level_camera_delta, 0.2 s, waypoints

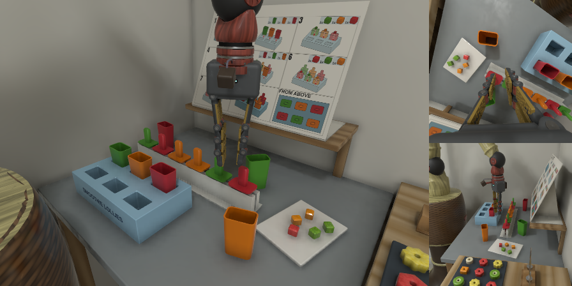R 35 234 457, 0 100 0, -98 0 17, 24. Camera 394, 0 42 91, 100 -1 0

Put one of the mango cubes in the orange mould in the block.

R534500491499530500500
